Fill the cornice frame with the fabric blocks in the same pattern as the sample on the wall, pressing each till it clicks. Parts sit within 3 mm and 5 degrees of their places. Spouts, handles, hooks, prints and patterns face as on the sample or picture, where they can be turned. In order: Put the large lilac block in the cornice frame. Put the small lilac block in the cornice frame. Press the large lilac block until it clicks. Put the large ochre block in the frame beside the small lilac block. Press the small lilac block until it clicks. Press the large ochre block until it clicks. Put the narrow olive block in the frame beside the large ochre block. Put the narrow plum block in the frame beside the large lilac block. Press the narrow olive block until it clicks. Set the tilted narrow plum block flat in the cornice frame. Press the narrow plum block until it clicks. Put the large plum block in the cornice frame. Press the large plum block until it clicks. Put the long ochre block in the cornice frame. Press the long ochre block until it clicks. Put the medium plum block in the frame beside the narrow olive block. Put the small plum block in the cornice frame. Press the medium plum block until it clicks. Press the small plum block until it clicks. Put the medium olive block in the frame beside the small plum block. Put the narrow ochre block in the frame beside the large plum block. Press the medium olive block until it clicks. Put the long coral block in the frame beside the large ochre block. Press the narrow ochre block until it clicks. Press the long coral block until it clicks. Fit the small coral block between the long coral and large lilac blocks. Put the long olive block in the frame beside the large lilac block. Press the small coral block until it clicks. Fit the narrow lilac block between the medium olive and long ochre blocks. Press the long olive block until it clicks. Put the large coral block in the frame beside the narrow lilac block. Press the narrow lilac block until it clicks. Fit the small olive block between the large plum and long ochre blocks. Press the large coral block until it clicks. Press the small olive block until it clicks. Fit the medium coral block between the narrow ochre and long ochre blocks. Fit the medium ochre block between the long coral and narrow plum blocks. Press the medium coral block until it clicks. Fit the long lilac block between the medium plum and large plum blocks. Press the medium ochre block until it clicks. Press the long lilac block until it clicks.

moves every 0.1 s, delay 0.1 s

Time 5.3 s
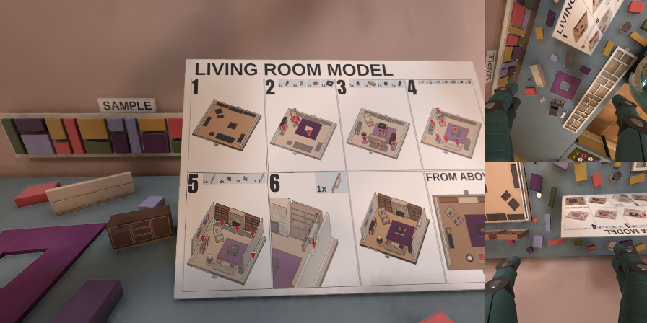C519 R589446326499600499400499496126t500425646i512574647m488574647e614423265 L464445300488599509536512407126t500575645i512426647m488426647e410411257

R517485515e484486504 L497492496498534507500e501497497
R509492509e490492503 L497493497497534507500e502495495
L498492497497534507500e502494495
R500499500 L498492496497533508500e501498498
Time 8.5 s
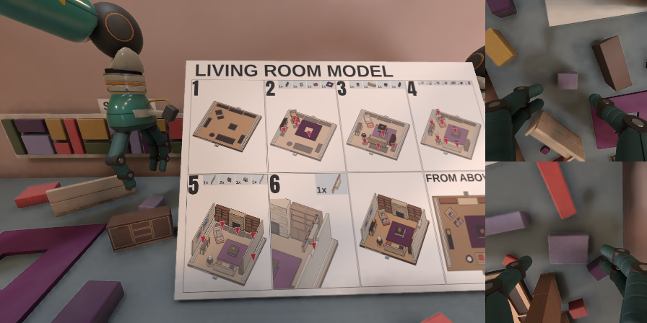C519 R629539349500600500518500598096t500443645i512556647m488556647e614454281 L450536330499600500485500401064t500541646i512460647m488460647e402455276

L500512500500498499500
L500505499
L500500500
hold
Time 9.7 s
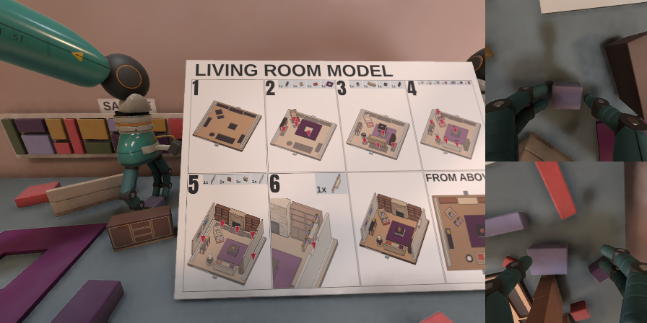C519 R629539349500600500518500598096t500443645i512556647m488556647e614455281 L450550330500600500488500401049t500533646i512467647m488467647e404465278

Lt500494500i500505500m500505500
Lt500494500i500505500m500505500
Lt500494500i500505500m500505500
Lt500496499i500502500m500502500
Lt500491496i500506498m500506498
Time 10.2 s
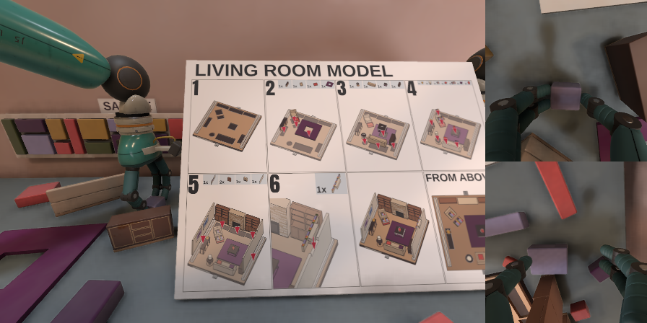C519 R629539349500600500518500598096t500443645i512556647m488556647e614455281 L450550330500600500488500401038t500527646i512472647m488472647e404465278

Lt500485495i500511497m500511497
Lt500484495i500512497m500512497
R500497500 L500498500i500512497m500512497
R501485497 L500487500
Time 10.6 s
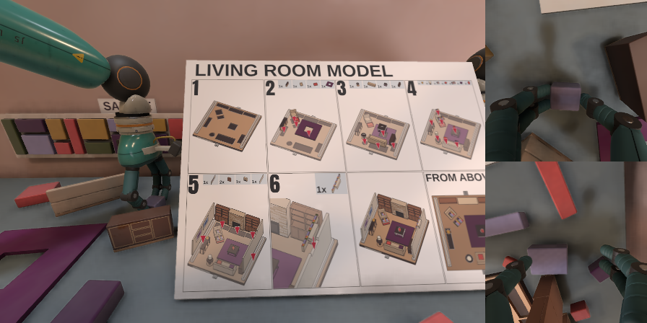C519 R629539349500600500518500598096t500443645i512556647m488556647e614455281 L450550330500600500488500401036t500526645i512472647m488472647e404465278

R501474492501501500500 L500476500500499500500t500485495i500513497m500513497
R502484483501502500500 L500473499500494500500
R504503475500502500500 L500477499500487500500
R503517481 L500479500500482500500
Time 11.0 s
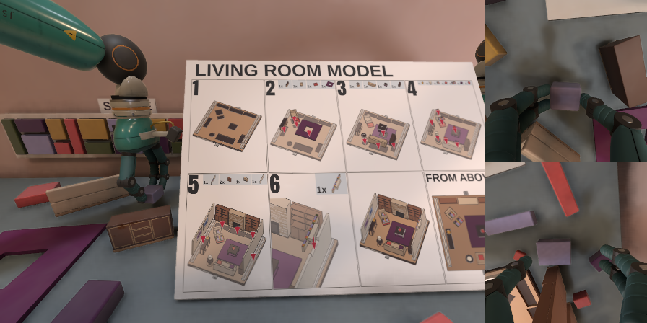C519 R630532346500600501520499598096t500443645i512556647m488556647e618450276 L450542330500600500492500400036t500526645i512472647m488472647e403460277

R502520492500501500500 L500479500500479499500
R500514498 L500480500500479499500e499485497
L500483500500482500500
L500489500500490500500
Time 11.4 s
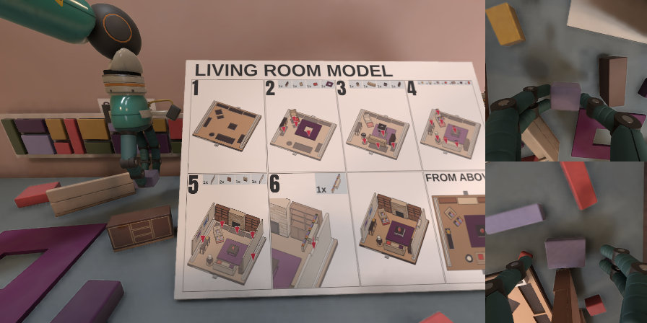C520 R631539340500600500521500598096t500443645i512556647m488556647e621451272 L450533329500600500521500402036t500526645i512472647m488472647e402455276

hold
hold
hold
R500511501t500506500i500496500m500496500e496503507
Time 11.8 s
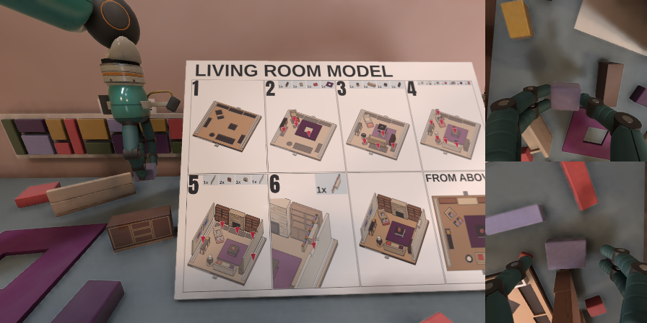C519 R631539340500600500521500598096t500443645i512556647m488556647e621451273 L450531329500600500529500404036t500526645i512472647m488472647e402453275

R500522501499500501500
R500523501i500496500m500496500
R500518500i500496500m500496500
R500511500t500501500i500496500m500496500
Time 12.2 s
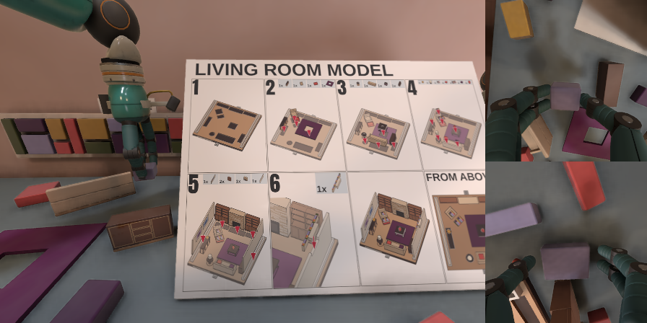C520 R630547341499600499521501598087t500448645i512552647m488552647e619454276 L450530329500600500529500404036t500526645i512472647m488472647e402453275

R500505499t500502500i500496500m500496500
R500501500t500503500i500496500m500496500
Rt500503500i500496500m500496500
Rt500503500i500496500m500496500
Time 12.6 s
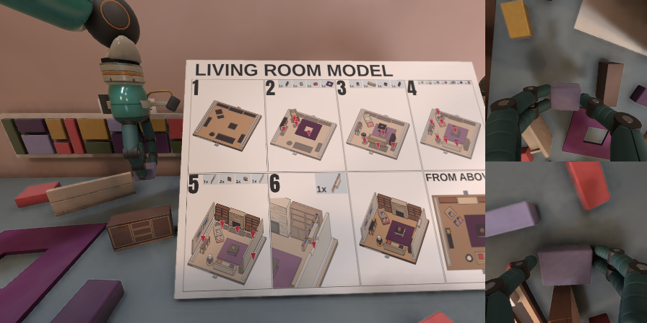C519 R631549341499600500521500598080t500450645i512547647m488547647e619455276 L450530329500600500529500404036t500526645i512472647m488472647e402453276

Rt500503500i500495500m500495500
Rt500503500i500495500m500495500
Rt500503500i500495500m500495500
Rt500503500i500495500m500495500
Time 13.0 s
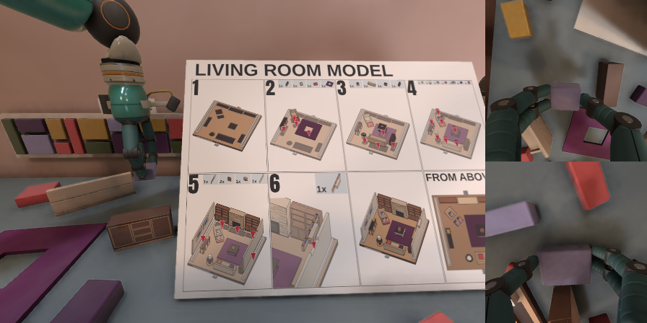C519 R631549341499600500521500598072t500453645i512542647m488542647e619456276 L450531329500600500529500404036t500526645i512472647m488472647e402453276

Rt500499500i500500499m500500499
Rt500505500i500497499m500497499
Rt500512499i500492499m500492499
Rt500517498i500488499m500488499
hold
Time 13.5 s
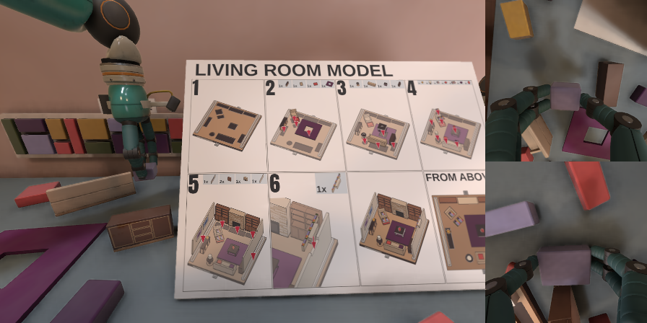C519 R631549341499600500521501598069t500454645i512541646m488541646e619455276 L450531329500600500529500404036t500526645i512472647m488472647e402453276

Rt500517499i500486499m500486499
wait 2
Rt500517498
R500501500e504505495
Re507510494
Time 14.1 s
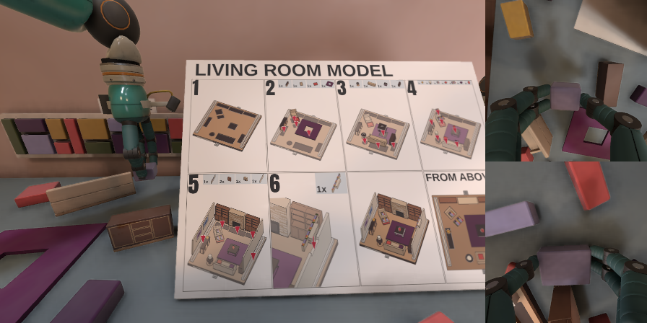C519 R631549341499600500521501598068t500455645i512540647m488540647e619455276 L450531329500600500529500404036t500526645i512472647m488472647e402453276

Re508512493
R500501500e507511493
Re507512493
Re506512494
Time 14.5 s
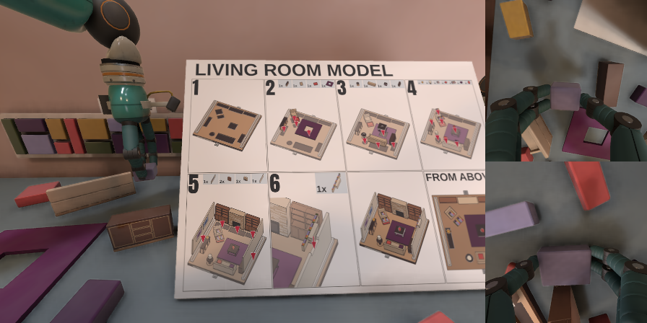C519 R631549341500600499521501598068t500455645i512540647m488540647e622460274 L450531329500600500529500404036t500526645i512472647m488472647e402453276

Re505511494
Re505511494
R499502500e505513493
Re504513495
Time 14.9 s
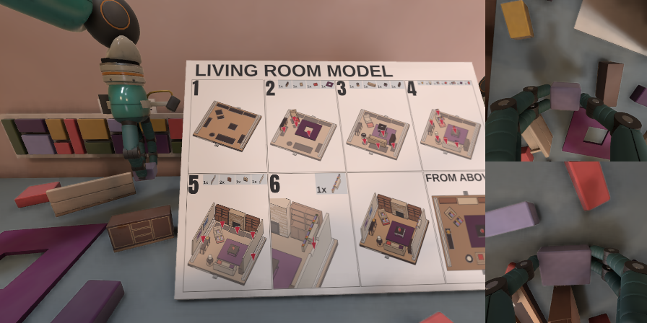C519 R631549341500600500521500598068t500455645i512540647m488540647e624465271 L450530330500600501529500404036t500526645i512472647m488472647e402453276

Re503512495
Re503513495
R499502500500501500500e503514495
Re502515496
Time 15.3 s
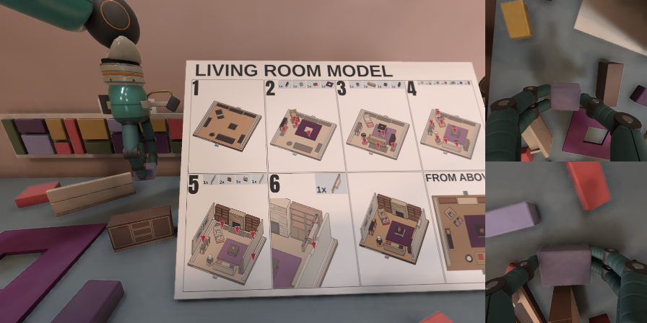C519 R631549341500600500521500598068t500455645i512540647m488540647e626471269 L450531329500600500529500404036t500526645i512472647m488472647e402453276

Re501516497
Re501516496
Re501517496
Re500518496
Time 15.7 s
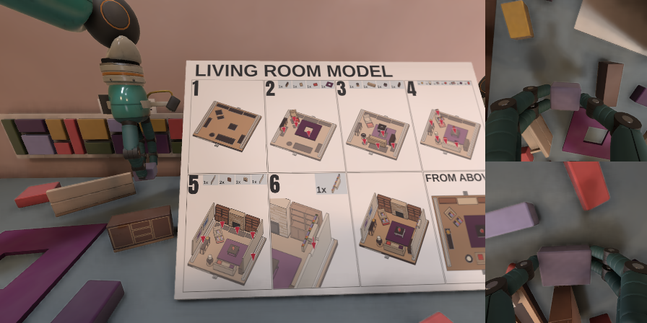C519 R631549341500600500522500598068t500455645i512540647m488540647e627477268 L450531329500600500529500404036t500526645i512472647m488472647e402453276

Re498520497
Re497520497
Re497519498
Re496520499
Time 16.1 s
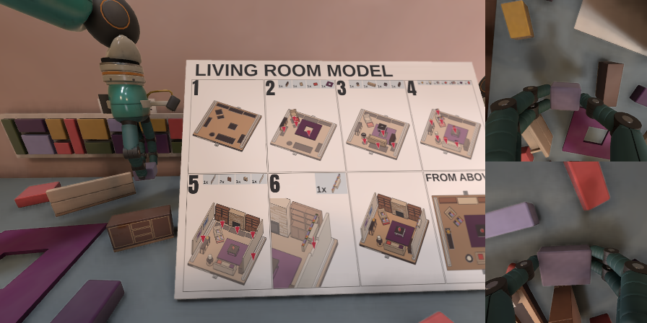C519 R631549341500600500522500598068t500455645i512540647m488540647e626485267 L450530330500600501529500404036t500526645i512472647m488472647e402453276

Re494521499
Re492521500
R498502500e491521501
Re490521502
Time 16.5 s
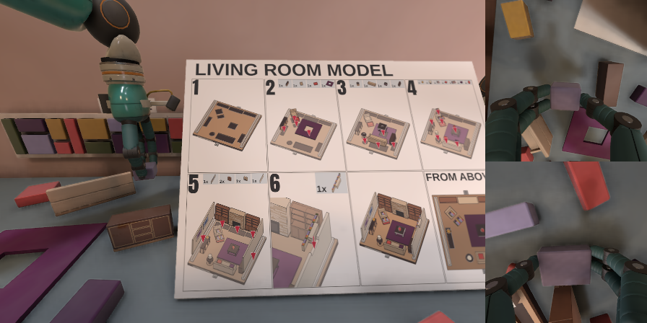C519 R631549341500600500522500598068t500455645i512540647m488540647e624493267 L450530330500600501529500404036t500526645i512472647m488472647e402453276

Re489519503
hold
hold
hold
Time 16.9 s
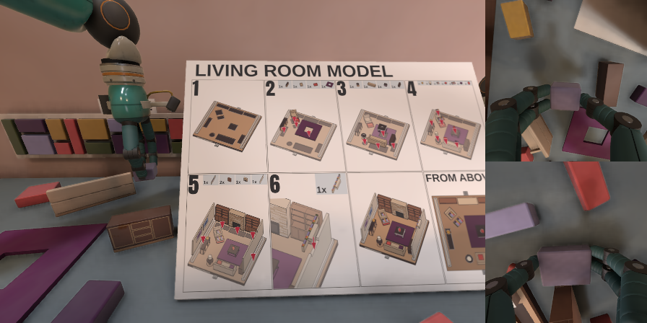C519 R631549341500600500522500598068t500456645i512540647m488540647e620500267 L450531329500600500529500404036t500526645i512472647m488472647e402453275

hold
R499485500
R497468499
R490456492501495500500e514481492
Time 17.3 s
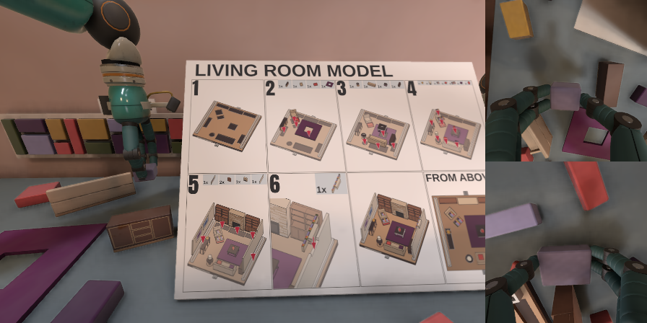C519 R631545340500600500522500598068t500456645i512540647m488540647e621499267 L450531329500600500529500404036t500526645i512472647m488472647e402453276

R483458479501491501500e524474480 Lt500486496i500513496m500513496
R486473462500488501500e533470462
R492490449499487501500e534471450
R507500447499486501500
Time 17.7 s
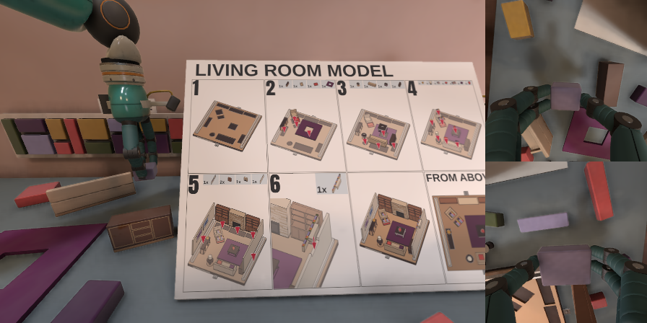C519 R625530329501600501508499600068t500456645i512540647m488540647e630489258 L450531330500600500529500404036t500526646i512473646m488473646e402453276

R521499452499487501500
R528500457499488501500
R528500463499490501500
R524500469500492501500e506500469
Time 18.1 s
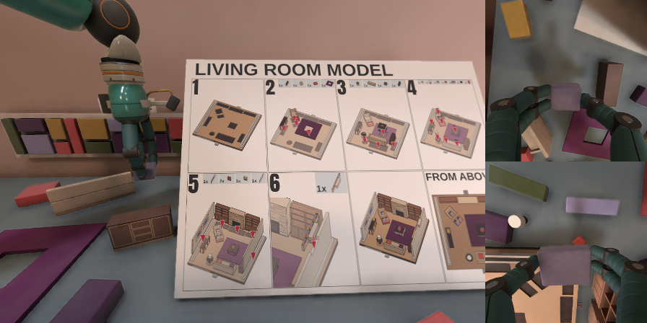C519 R634530309500600500489500599068t500456645i512540647m488540647e640481237 L450530329500600500529500404036t500526646i512473646m488473646e402453276

R519500476500493500500
R512500485
hold
hold
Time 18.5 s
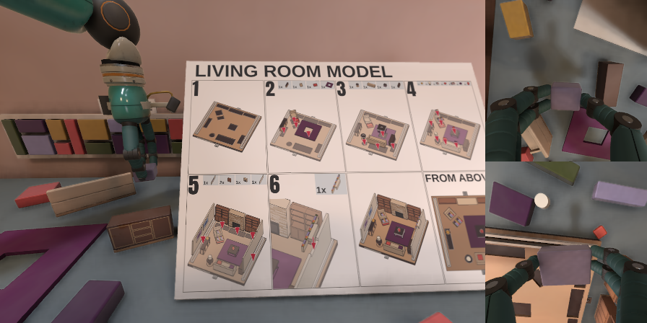C519 R640530300499600501481499598068t500456645i512540647m488540647e641482226 L450531329500600500529500404036t500526646i512473646m488473646e402453276

hold
hold
hold
B499502500
B497506500
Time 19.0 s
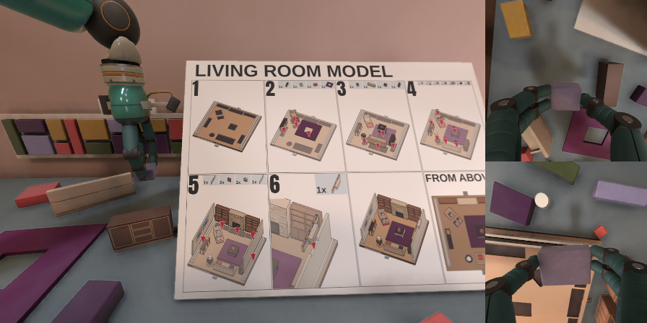C519 R640530300500600500481500598068t500456645i512540647m488540647e641482226 L450531329500600500529500404036t500526646i512473646m488473646e402453276

R500499499500499500500 B495509500
B493513500
B491516500
B490519500
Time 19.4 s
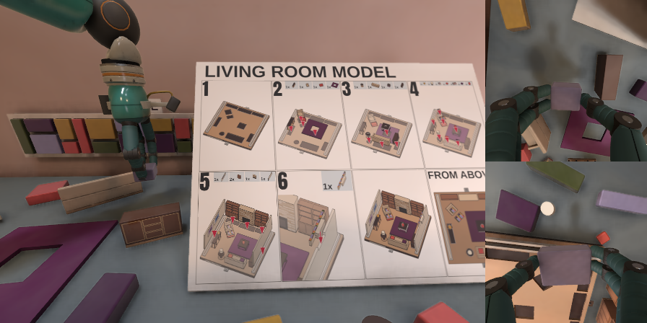C519 R641530300499600500480500598068t500456645i512540647m488540647e642482226 L450531329500600500529500404036t500526646i512473646m488473646e403453276

R499500500 B489522500
B487525500
B485528500
B484530500
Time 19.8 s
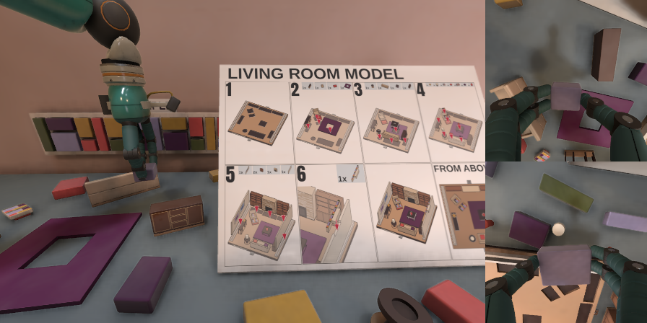C520 R640530300499600500480500598068t500456645i512540647m488540647e643482226 L450531329500600500529500404036t500526646i512473646m488473646e403453276

B483532500
B483534500
B482536499
B481537499
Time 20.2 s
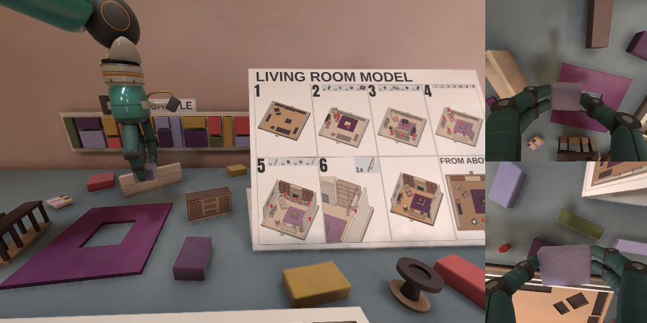C519 R640530300500600500480500598068t500456645i512540647m488540647e643482227 L450531329500600500529500404036t500526646i512473646m488473646e404453277

B480538500
B479539500
B479539500
B480539500
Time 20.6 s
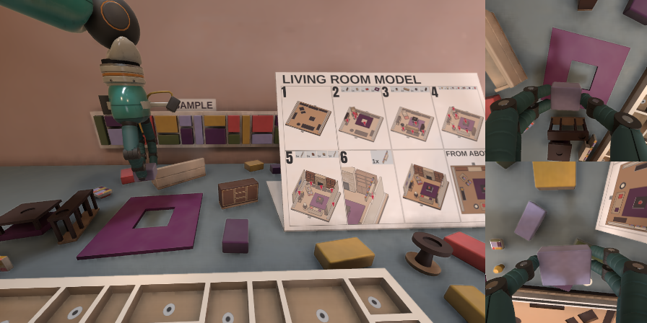C519 R640530300500600500480500598068t500456645i512540647m488540647e643482227 L450531329500600500529500404036t500526646i512473646m488473646e404453277

B480539500
B480539500
B480537500
B481536500
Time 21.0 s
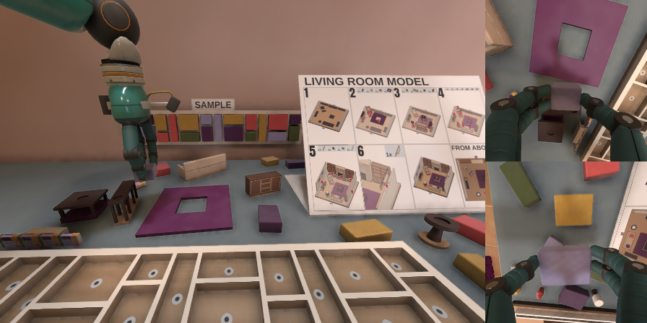C519 R640530300500600500480500598068t500456645i512540647m488540647e643482227 L450531329500600500529500404036t500526646i512473646m488473646e404453277

B482535500
B483533499
B484531499
B485528500
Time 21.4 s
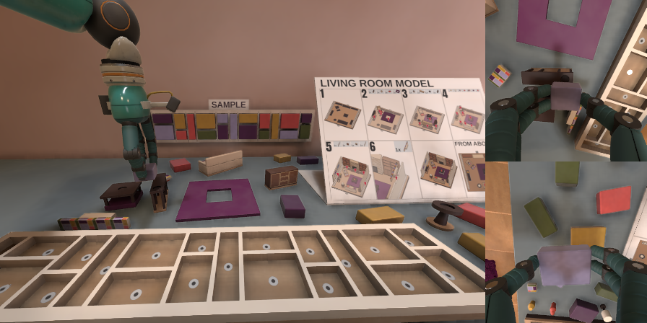C519 R640530300500600500480500598068t500456645i512540647m488540647e642482226 L450531329500600500529500404036t500526646i512473646m488473646e402453276

B486526500
B488523500
B490520500
B491517500
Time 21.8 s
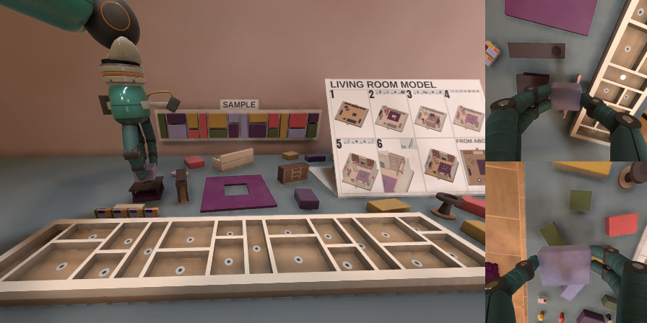C519 R640530300500600500480500598068t500456645i512540647m488540647e643482226 L450531329500600501529500404036t500526646i512473646m488473646e403453276

B493514500
B495511500
B496507500
B498503500
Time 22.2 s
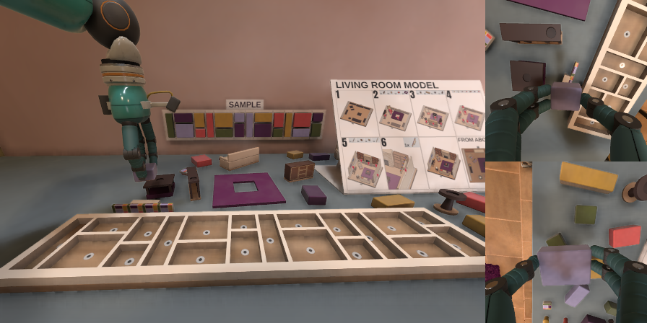C519 R640530300500600500480500598068t500456645i512540647m488540647e642482226 L450531329500600500529500404036t500526646i512473646m488473646e402453276

hold
hold
hold
hold
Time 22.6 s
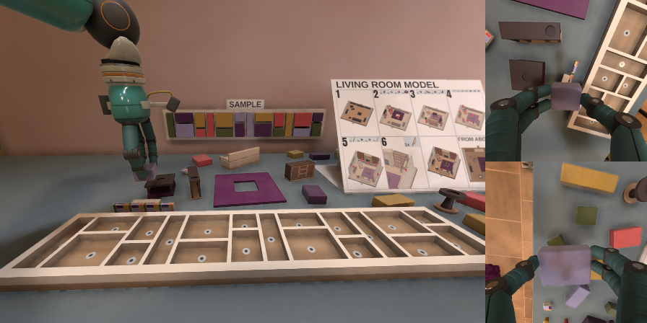C520 R640530300500600500480500598068t500456645i512540647m488540647e641482226 L450531329500600500529500404036t500526646i512473646m488473646e402453275

hold
hold
R497500500 L497500500500499500500
R482500500500496500500 L482500497500495500500
R465500499500493500500 L464500494500490500500
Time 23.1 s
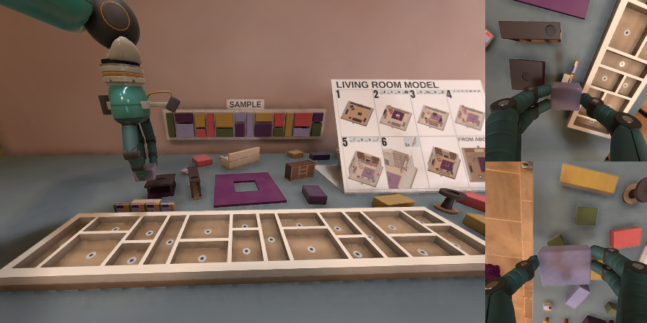C519 R640530300500600500480500598068t500456645i512540647m488540647e641482226 L450531329500600500530500405036t500526646i512473646m488473646e402453275

R449499498500490500500 L449500491500486500500
R440499498500488500500 L440500489500483500500
R437500498500488501500 L437501489499482500500
R436499499500488501500 L438501489499483500500e473496471
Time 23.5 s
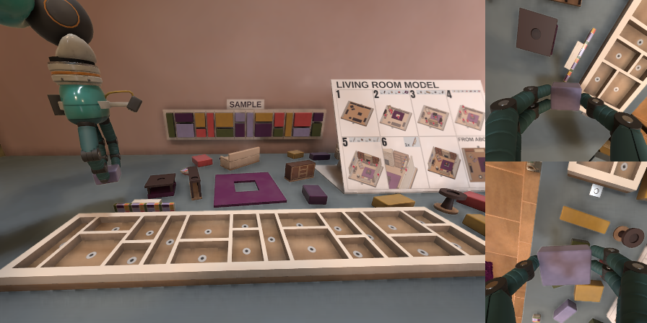C519 R620530300500600500467500594068t500456645i512540647m488540647e641482228 L430531326500600501548501412036t500526646i512473646m488473646e389453266

R436499499500487501500 L444500491500484500500e478496474
R437499498500487501500 L452499492500486500500e483498478
R437500498500488501500 L462500493500490500500e488500484
R438500499500488501500 L472500496500493501500
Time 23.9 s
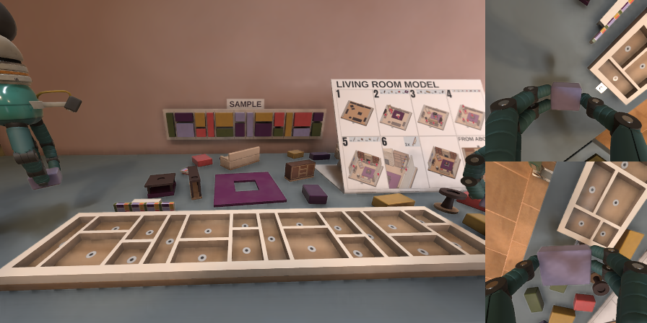C519 R593530299500600500450500586068t500456645i512540647m488540647e639479240 L406531322500600500567500426036t500526646i512473646m488473646e379452255

R437500499500487501500 L485501498499496501500
R436499499500487501500e471520551 L494500499500498500500
R435499498500487501500e466509553
R436499498500488501500e462502552
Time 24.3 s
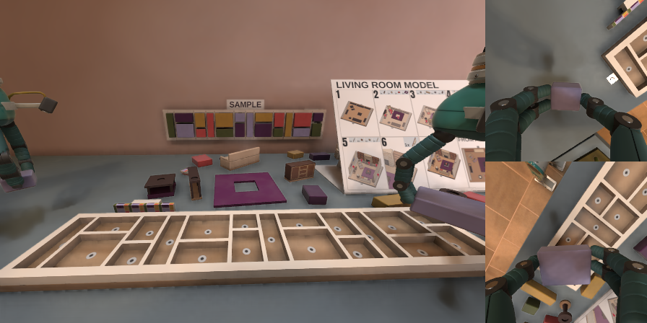C519 R566531298500600500435500576068t500456645i512540647m488540647e629486261 L398531320500600500572500431036t500526646i512473646m488473646e377452252

R436500497500488501500e456500551
R437500498500487501500e451497548
R437499498500487500500e447496543
R437499498500487500500e443492539
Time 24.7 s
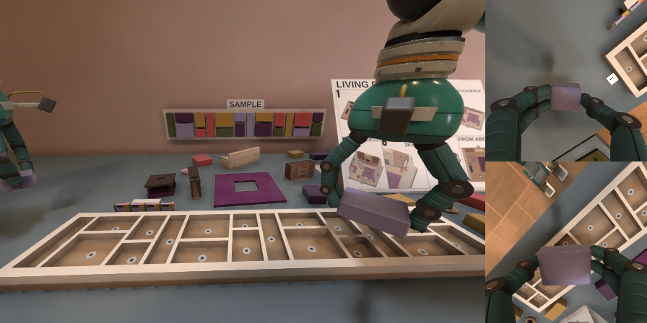C519 R539530297500600500422500562068t500456645i512540647m488540647e611486283 L398531320500600500572500431036t500526646i512473646m488473646e377452252

R436500497500487501500e441494532
R437501497500488501500
R437499497501488501500e438493521
R438500497501487500500e439488516
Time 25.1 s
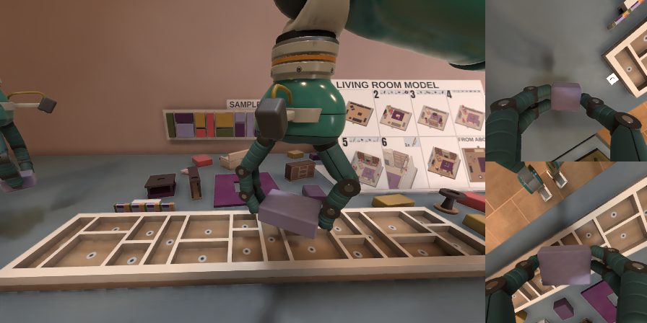C519 R511531296500600500411500546068t500456645i512540647m488540647e585485298 L398531320500600500572500431036t500526646i512473646m488473646e377452252

R438499498500487500500e439491509
R437499498500487501500e438495503
R437501497500488501500
R437501497501488501500
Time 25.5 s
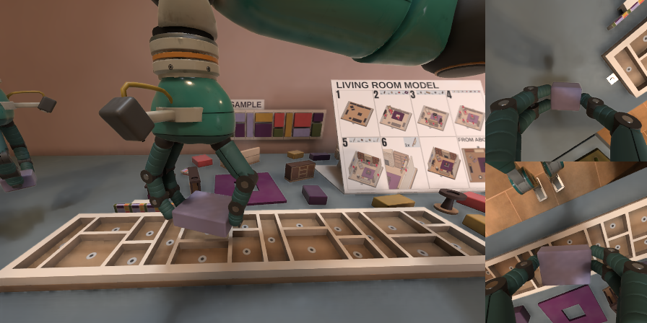C519 R488530296501600500405501531068t500456645i512540647m488540647e557481303 L398531320500600500572500431036t500526646i512473646m488473646e377452252

R437499498501487501500
R439501498501487500500
R447505498501489500500
R456509498500491501500
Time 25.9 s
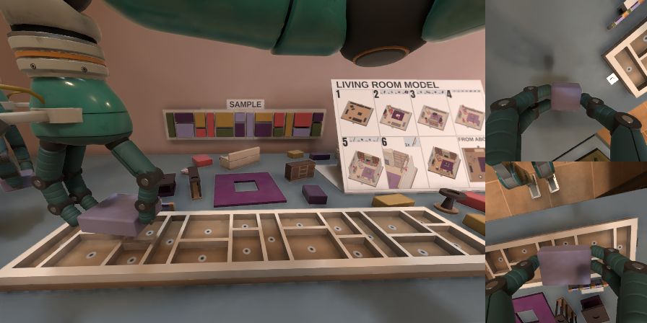C519 R460530295500600500401500512068t500456645i512540647m488540647e530479298 L398531320500600500572500431036t500526646i512473646m488473646e377452252

R470514500500493501500
R483517500501494501500
R493513500
hold
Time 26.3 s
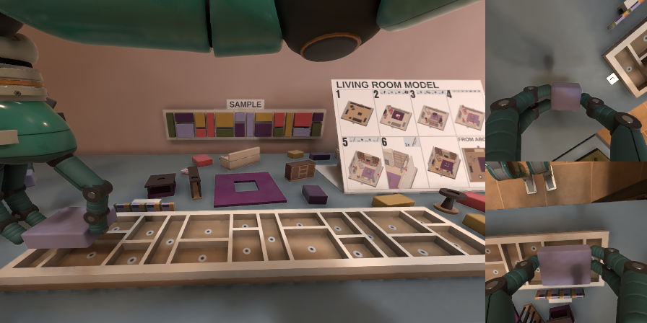C519 R443536294501600500400501498068t500456645i512540647m488540647e517480291 L398531320500600500572500431036t500526646i512473646m488473646e377452252

hold
hold
R504503501499500500500
R506507502498501500500
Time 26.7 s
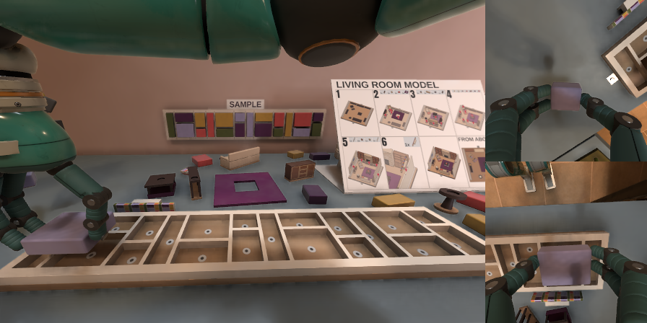C519 R442537294500600500400500498068t500456645i512540647m488540647e517480291 L398531320500600500572500431036t500526646i512473646m488473646e377452252

R505511502
R502514501
R500514500
R500512500
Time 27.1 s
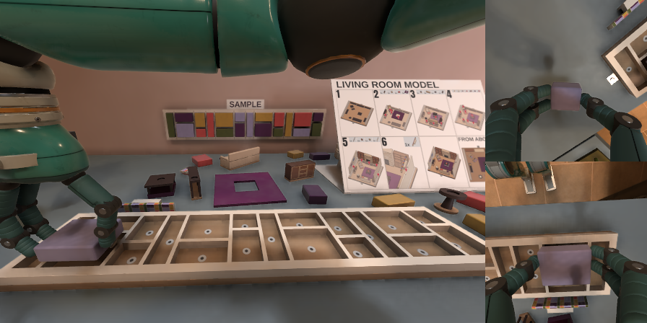C519 R444542295500600499400500499068t500456645i512540647m488540647e518483291 L398531320500600500572500431036t500526646i512473646m488473646e377452252

R500507500
hold
hold
R500502500t500509500i500493500m500493500
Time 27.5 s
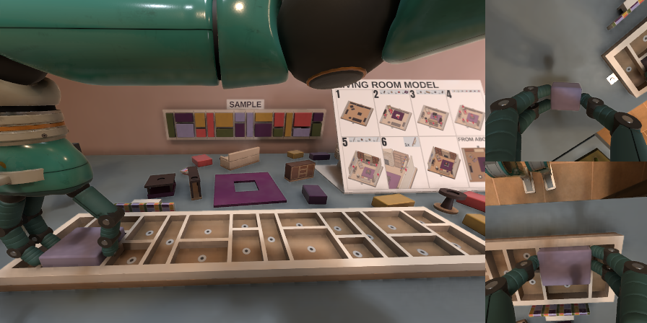C519 R444545295500600499400500499068t500455645i512540647m488540647e518485291 L398531320500600500572500431036t500526646i512473646m488473646e377452252

Rt500501500i500500501m500500501
R500501500t500499500i500502500m500502500
R500499500t500498500i500503500m500503500
R500492500t500497500i500504500m500504500
R500486501t500496500i500504500e498488502
